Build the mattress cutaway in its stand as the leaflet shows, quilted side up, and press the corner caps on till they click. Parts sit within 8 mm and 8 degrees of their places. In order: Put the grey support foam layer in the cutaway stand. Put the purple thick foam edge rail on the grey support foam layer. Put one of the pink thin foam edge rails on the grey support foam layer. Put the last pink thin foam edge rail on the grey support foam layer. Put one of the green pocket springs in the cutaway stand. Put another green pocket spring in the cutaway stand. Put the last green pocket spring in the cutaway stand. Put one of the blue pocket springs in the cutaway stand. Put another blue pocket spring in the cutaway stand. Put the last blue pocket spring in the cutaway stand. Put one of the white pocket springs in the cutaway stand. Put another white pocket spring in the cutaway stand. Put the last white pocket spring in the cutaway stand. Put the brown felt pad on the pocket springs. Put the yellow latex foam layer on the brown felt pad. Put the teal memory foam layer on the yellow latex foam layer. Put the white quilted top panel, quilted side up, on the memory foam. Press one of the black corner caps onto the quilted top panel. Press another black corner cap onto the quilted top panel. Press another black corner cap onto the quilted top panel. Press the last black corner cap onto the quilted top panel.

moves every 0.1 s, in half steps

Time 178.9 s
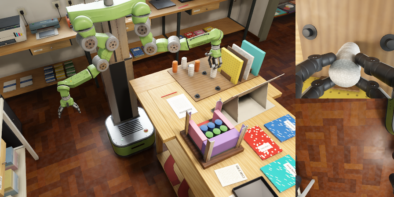C545 R331819536488599492591514539126t518426647i518574647m482574647r482426647e401740582 L615773598507598483461518590024t519521646i518480646m482481646r482521646e536727612

L468468408497500502500
L466470400
L466472400
L464472401497502502500
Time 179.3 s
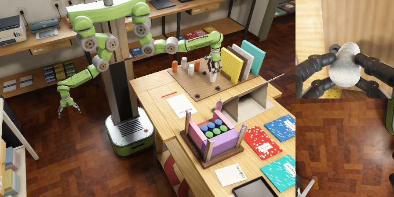C545 R331819536488599492591514539126t518426647i518574647m482574647r482426647e401740582 L609767577506598482461519590024t519521646i518480646m482481646r482521646e532724604

L464474401
L461474401
L460474399496500501500
L458472400
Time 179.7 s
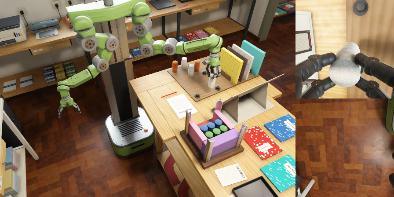C545 R331819536488599492591514539126t518426647i518574647m482574647r482426647e401740582 L602762556505598480461521590024t519521646i518480646m482481646r482521646e529721596

L459474402496500501500
L458474403496500501500
L458474403496502501500
L458472403494502499500
